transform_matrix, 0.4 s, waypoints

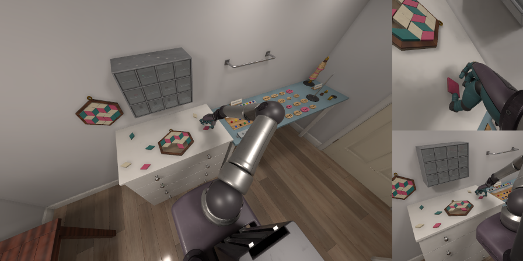R 585 -232 19, 0 0 -100, 84 55 0, 28, tips 16 17 107, 16 77 108, 6 44 74, -10 40 66, -22 39 59. Base. Camera 12 120 796, 57 -26 -78, -42 -91 0
matrix: -0.547 0.837 0.003 0.585 0.837 0.547 -0.003 -0.232 -0.004 0.001 -1.000 0.019; gripper: 0.028; thumb: 0.016 0.017 0.107; index: 0.016 0.077 0.108; middle: 0.006 0.044 0.074; ring: -0.010 0.040 0.066; little: -0.022 0.039 0.059
base: 0.000 0.000 0.000

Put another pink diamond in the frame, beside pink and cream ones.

matrix: -0.539 0.842 0.002 0.584 0.842 0.539 -0.001 -0.232 -0.002 0.001 -1.000 0.015; ring: -0.010 0.040 0.065; little: -0.021 0.039 0.059
